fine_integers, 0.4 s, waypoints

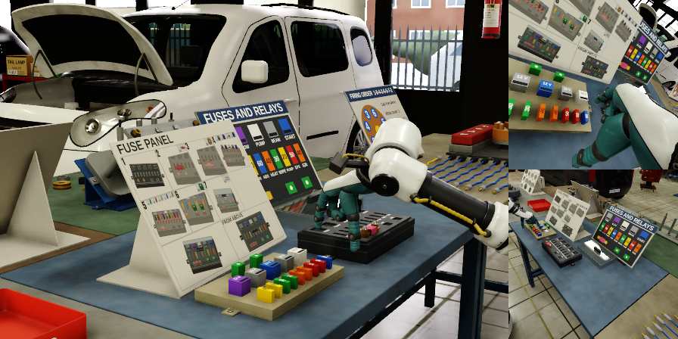R 541 -312 102, 8 -11 -99, 58 -80 14, 66, tips 15 -8 124, 15 101 125, 6 44 74, -10 40 66, -21 39 59. Base. Camera 590 918 457, 8 -98 -19, -100 -8 1
54073,-31228,10244,28643,9274,712,6582,1527,-836,12376,1548,10109,12465,634,4383,7410,-956,4021,6586,-2125,3881,5914,0,0,0

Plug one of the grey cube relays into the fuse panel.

60472,-28670,9989,27974,12964,403,3406,1540,1370,12434,1551,7864,12520,636,4346,7367,-956,4020,6591,-2105,3884,5925,4,45,-7
